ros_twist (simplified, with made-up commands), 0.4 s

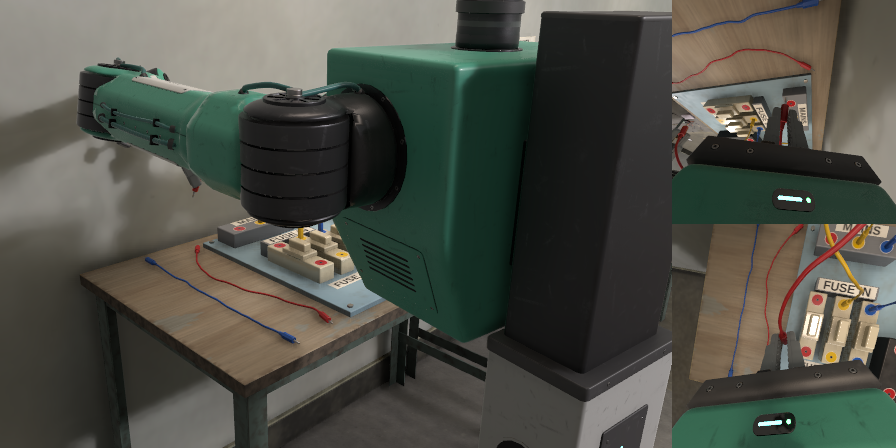R 541 -50 159, 38 22 -90, 50 -86 0, 11. L 783 46 172, -8 -36 -93, 98 -20 0, 11. Base. Camera -450 589 558, 75 -56 -34, -59 -80 2

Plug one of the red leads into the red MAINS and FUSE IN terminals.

right_twist: {linear: {x: 0.162, y: -0.069, z: -0.003}, angular: {x: 0.36, y: -0.57, z: 0.20}}
right_gripper: {position: 0.000}
left_twist: {linear: {x: 0.040, y: -0.148, z: -0.063}, angular: {x: -0.55, y: 0.07, z: 0.40}}
left_gripper: {position: 0.000}
cmd_vel: {linear: {x: 0.000, y: 0.000}, angular: {z: 0.000}}
